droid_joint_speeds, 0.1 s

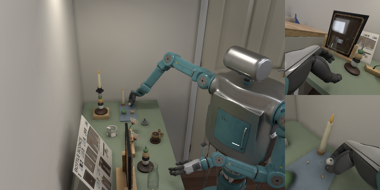R joints 25 101 -81 78 42 -26 153, 216 -803 25, 31 -12 -94, -33 -94 1, 14, tips 16 27 124, 16 68 125, 6 44 74. L joints 13 9 -51 108 -24 -38 100, 444 -91 66, 29 -82 -49, -96 -26 -12, 54, tips 15 -12 124, 21 -81 125, 4 -81 125. Torso joints 278. Base. Camera 1236 632 1068, -54 -69 -48, -79 61 2

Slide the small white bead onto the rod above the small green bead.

[0.00, 0.01, 0.00, 0.00, 0.01, 0.00, -0.01, 0.87, 0.003, 0.037, -0.012, 0.009, -0.035, -0.012, 0.002, -0.001, -0.013, 0.00, 0.00, 0.00, 0.00, 0.00, 0.00, 0.00, 0.44, 0.000, 0.000, 0.000, 0.000, 0.000, 0.000, 0.000, 0.000, 0.000, 0.000, 0.000, 0.000, 0.00]
